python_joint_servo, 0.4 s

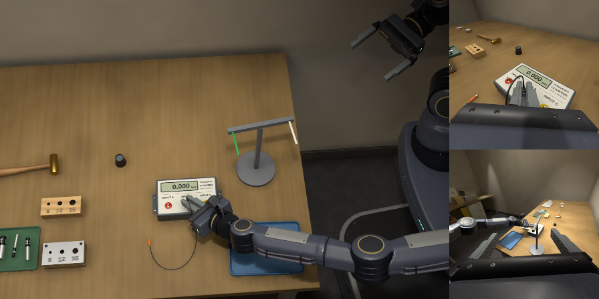R joints 30 -45 -20 139 56 61 74, 280 -270 1192, 89 40 -22, 41 -91 1, 110. L joints -2 96 42 27 0 25 97, 775 -134 867, 53 -74 -42, -84 -53 -11, 8. Torso joints 528. Camera 831 564 2423, -11 -47 -88, -98 20 1
right.servo_j([0.524, -0.790, -0.348, 2.434, 0.981, 1.067, 1.294])
right.gripper.move(0.110)
left.servo_j([-0.042, 1.672, 0.726, 0.477, 0.001, 0.434, 1.698])
left.gripper.move(0.008)
torso.move(0.528)

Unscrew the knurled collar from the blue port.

right.servo_j([0.522, -0.787, -0.347, 2.435, 0.983, 1.064, 1.291])
left.servo_j([-0.226, 1.533, 0.264, 0.793, 0.364, -0.184, 2.136])
left.gripper.move(0.000)
